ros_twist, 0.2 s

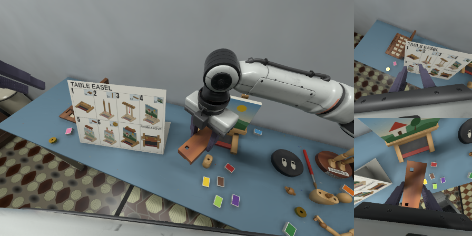R 381 -53 207, 0 0 -100, -65 -76 0, 57. L 421 452 361, 48 0 -88, 26 -96 14, 40. Base. Camera 146 7 608, 63 6 -78, 9 -100 0

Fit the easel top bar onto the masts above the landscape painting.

right_twist: {linear: {x: 0.059, y: -0.079, z: 0.163}, angular: {x: 0.00, y: -0.01, z: -0.75}}
right_gripper: {position: 0.047}
left_twist: {linear: {x: 0.000, y: 0.000, z: 0.000}, angular: {x: 0.00, y: 0.00, z: 0.00}}
left_gripper: {position: 0.040}
cmd_vel: {linear: {x: 0.000, y: 0.000}, angular: {z: 0.00}}
